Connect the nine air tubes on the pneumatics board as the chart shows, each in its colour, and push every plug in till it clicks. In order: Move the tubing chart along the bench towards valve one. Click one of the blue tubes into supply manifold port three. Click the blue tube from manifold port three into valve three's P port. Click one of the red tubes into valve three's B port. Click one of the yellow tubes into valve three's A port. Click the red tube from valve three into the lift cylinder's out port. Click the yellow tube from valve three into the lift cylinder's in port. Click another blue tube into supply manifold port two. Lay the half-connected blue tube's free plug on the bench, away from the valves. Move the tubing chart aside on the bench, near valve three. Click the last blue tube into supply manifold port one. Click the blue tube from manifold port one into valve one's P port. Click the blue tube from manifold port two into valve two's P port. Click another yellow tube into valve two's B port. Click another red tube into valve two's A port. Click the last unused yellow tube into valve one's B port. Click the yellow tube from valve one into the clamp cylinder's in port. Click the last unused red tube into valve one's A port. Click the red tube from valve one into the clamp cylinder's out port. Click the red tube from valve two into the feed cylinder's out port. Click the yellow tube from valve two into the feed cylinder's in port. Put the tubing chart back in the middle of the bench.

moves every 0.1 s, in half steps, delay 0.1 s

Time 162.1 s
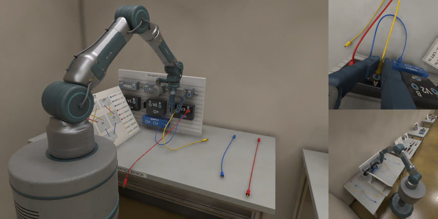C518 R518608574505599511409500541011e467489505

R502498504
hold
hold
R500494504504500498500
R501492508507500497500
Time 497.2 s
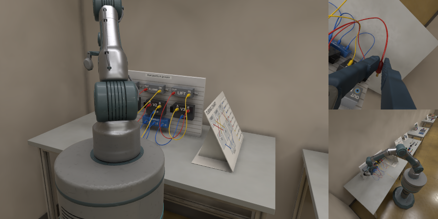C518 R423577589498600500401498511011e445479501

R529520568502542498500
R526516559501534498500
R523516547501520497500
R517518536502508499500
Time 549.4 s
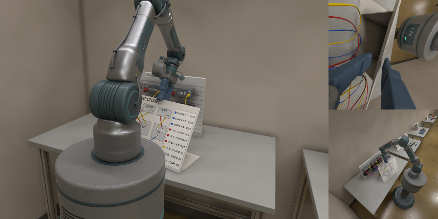C518 R498578543469587462446451432030e487473492

R493442523517528489500
R478456517525538483500
R466466508528542478500
R462474501527542475500
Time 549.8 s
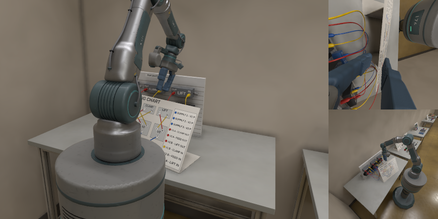C518 R495568547472594481427467440030e483466483

R457478498523542475500
R455480493522544476500
R448480487520546479500
R445480481519546482500
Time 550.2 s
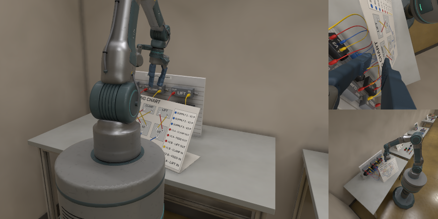C518 R484564546491599507405493468030e470454461

R440478477517546487500
R437478471516546493500
R432476466516546498500
R430476462516546503500
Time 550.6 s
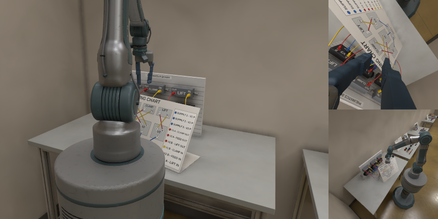C518 R470559540503598521400503503030e463450444

R427474458516544504500
R426472456514540502500
R432474457513532502500
R441476460508526500500
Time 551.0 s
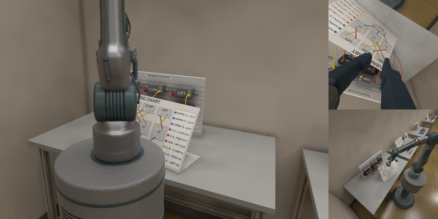C518 R454554531510595531405500532030e463450429

R452482466504518499500
R464486475502512499500
R484492487
R496494495
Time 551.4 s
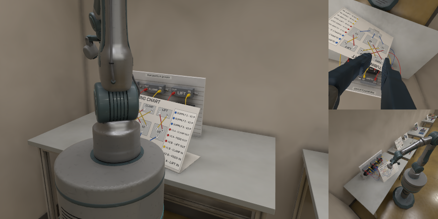C518 R447551526515594532409500541030e464450426

hold
hold
hold
hold
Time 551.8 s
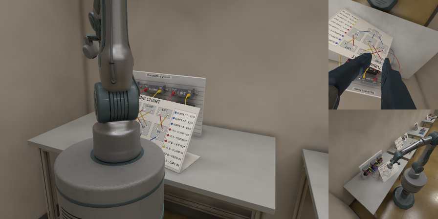C518 R447551526514594531409500541030e464450425

hold
hold
hold
hold
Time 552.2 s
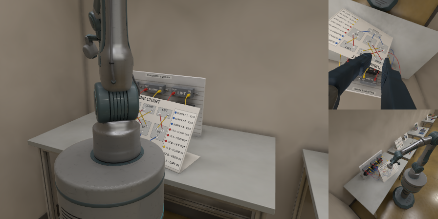C518 R447551526514594531409500541030e464450426

hold
hold
hold
hold
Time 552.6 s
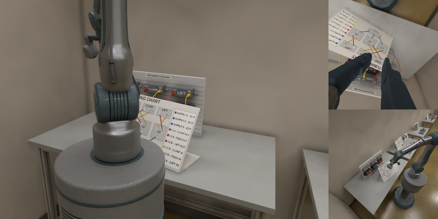C518 R447551526514594531409500541030e464450426

done
